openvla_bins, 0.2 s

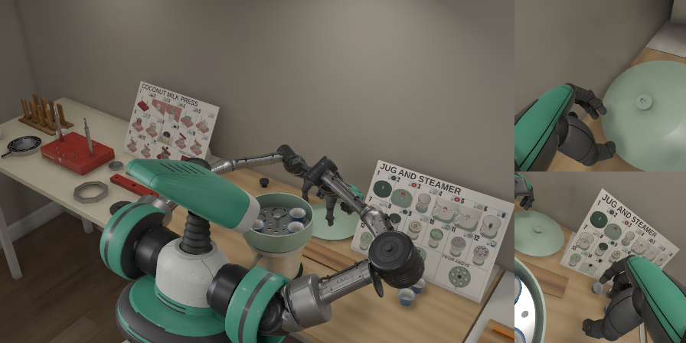R 230 123 1615, 1 85 53, 76 -35 55, 41, tips 15 9 124, 15 85 125, 6 44 74, -10 40 66, -22 39 59. L 194 89 2011, 1 85 53, -82 32 -48, 43, tips 15 -18 124, 24 -75 126, 6 -76 125, -10 -40 66, -22 -39 60. Base. Camera 1234, -2 -84 -54

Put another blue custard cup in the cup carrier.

159 145 142 128 132 130 108 128 128 128 128 128 128 128 128 128 128 128 128 128 128 128 128 128 128 128 128 128 115 128 128 128 128 128 128 128 128 128 128 128 128 128 128 128 128 128 128
